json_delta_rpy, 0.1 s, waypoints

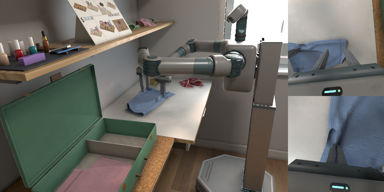R 627 -125 24, 1 13 -99, 99 -10 0, 8. L 644 161 187, 0 0 -100, 10 100 0, 61. Base. Camera -26 1497 738, 42 -82 -38, -90 -43 -7

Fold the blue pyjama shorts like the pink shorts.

{"right": {"position": {"x": -0.9, "y": -0.1, "z": 5.7}, "rotation": {"roll": -0.1, "pitch": 0.1, "yaw": 0.1}, "grip": 0.06}, "left": {"position": {"x": -0.8, "y": 0.1, "z": 0.1}}, "base": {"forward": 0.1, "left": 0.0, "turn_left": 0.0}}
